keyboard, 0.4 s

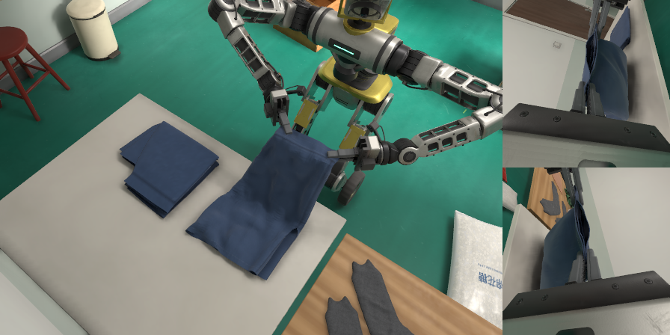R 123 843 706, 23 3 -97, -3 -100 -4, 6. L 240 843 621, -100 5 -6, 5 100 6, 5. Base. Camera 1052, 2 82 57, 100 -2 0

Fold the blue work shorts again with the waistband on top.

R> r12 x1 L> r12 x5
